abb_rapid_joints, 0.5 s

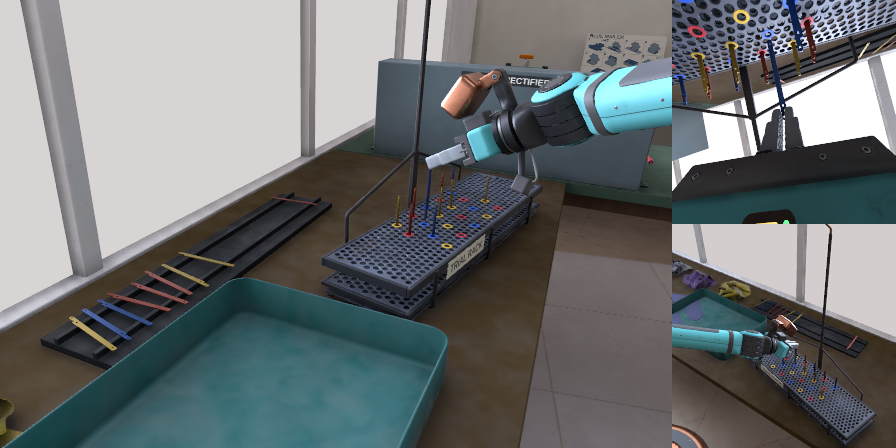R joints 20 -11 120 62 29 -73, 689 -132 186, 86 13 -50, -14 99 2, 5. Base. Camera 189 600 438, 65 -65 -39, -70 -72 2
MoveAbsJ [20.3,-11.1,119.7,61.5,28.7,-72.8], vmax, fine, tool0;
g_MoveTo 5.1;
Set_base [0.0,0.0,0.0];

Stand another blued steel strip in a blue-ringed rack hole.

MoveAbsJ [20.3,-10.2,122.1,66.9,27.3,-78.8], vmax, fine, tool0;
g_MoveTo 6.3;
Set_base [-0.1,0.0,0.0];
